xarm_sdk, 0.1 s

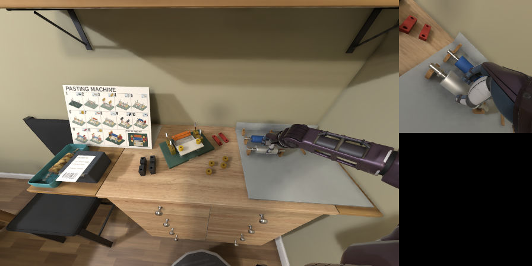R 483 -388 50, 0 1 -100, 97 -23 0, 29, tips 12 19 104, 20 61 105, 6 61 105, -8 34 48, -18 34 44. Base. Camera 133 -17 527, 72 -12 -68, -16 -99 0
arm.set_servo_cartesian([483.4, -387.9, 49.9, -179.8, -0.3, 77.0])
arm.set_gripper_position(308)
arm.move_thumb(12.4, 18.8, 104.4)
arm.move_index(19.8, 60.6, 105.2)
arm.move_middle(6.2, 60.7, 105.1)
arm.move_ring(-8.1, 34.2, 48.1)
arm.move_little(-18.1, 34.1, 43.8)
base.move(0.0, 0.0, 0.0)

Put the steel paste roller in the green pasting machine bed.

arm.set_servo_cartesian([484.0, -387.5, 71.3, -180.0, -0.4, 77.0])
arm.set_gripper_position(153)
arm.move_thumb(16.5, 52.0, 91.1)
arm.move_index(17.8, 42.3, 100.0)
arm.move_middle(5.0, 43.4, 98.6)
arm.move_ring(-8.1, 34.7, 47.2)
arm.move_little(-17.9, 34.5, 43.5)
base.move(0.0, 0.1, 0.0)
